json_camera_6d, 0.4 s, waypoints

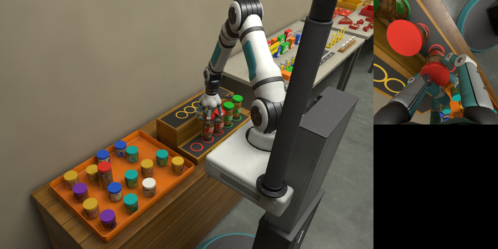R 113 -35 1625, -3 79 61, -70 42 -58, 48, tips 0 28 100, 33 -13 148, 21 27 147, -21 27 146, -34 -13 149. Base. Camera 1141, 4 -79 -61
{"arm": {"position": [0.113, -0.035, 1.625], "rotation": [0.713, 0.447, -0.540, -0.701, 0.418, -0.578], "gripper": 0.048, "thumb": [0.000, 0.028, 0.100], "index": [0.033, -0.013, 0.148], "middle": [0.021, 0.027, 0.147], "ring": [-0.021, 0.027, 0.146], "little": [-0.034, -0.013, 0.149]}, "base": [0.000, 0.000, 0.000]}

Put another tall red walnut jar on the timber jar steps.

{"arm": {"position": [0.112, -0.030, 1.627], "rotation": [0.719, 0.441, -0.537, -0.694, 0.416, -0.588], "gripper": 0.033, "thumb": [0.000, 0.028, 0.100], "index": [0.016, -0.007, 0.142], "middle": [0.015, 0.020, 0.144], "ring": [-0.017, 0.020, 0.143], "little": [-0.016, -0.006, 0.142]}, "base": [0.000, 0.000, 0.000]}
